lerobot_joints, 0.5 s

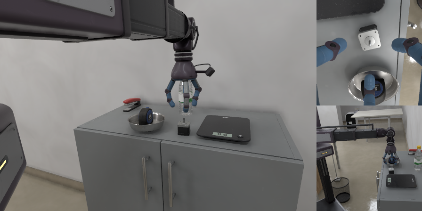R joints -47 142 142 0 -90 -141, 542 530 109, 0 -1 -100, -99 -14 0, 71, tips 0 -44 147, 37 22 147, -38 22 146. Torso joints 675. Camera 230 -43 288, 34 90 -27, 93 -36 -5
{"j1.pos": -47.2, "j2.pos": 142.0, "j3.pos": 142.1, "j4.pos": -0.2, "j5.pos": -90.2, "j6.pos": -141.1, "grip.pos": 50, "thumb_x.pos": 0.0, "thumb_y.pos": -43.6, "thumb_z.pos": 146.7, "index_x.pos": 37.4, "index_y.pos": 22.3, "index_z.pos": 146.7, "middle_x.pos": -37.5, "middle_y.pos": 22.4, "middle_z.pos": 146.0, "t1.pos": 674.9}

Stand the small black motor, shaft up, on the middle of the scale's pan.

{"j1.pos": -47.2, "j2.pos": 142.0, "j3.pos": 142.0, "j4.pos": -0.2, "j5.pos": -90.2, "j6.pos": -141.1, "grip.pos": 50, "thumb_x.pos": 0.0, "thumb_y.pos": -43.0, "thumb_z.pos": 146.7, "index_x.pos": 38.1, "index_y.pos": 22.7, "index_z.pos": 146.3, "middle_x.pos": -37.5, "middle_y.pos": 22.2, "middle_z.pos": 146.1, "t1.pos": 633.1}
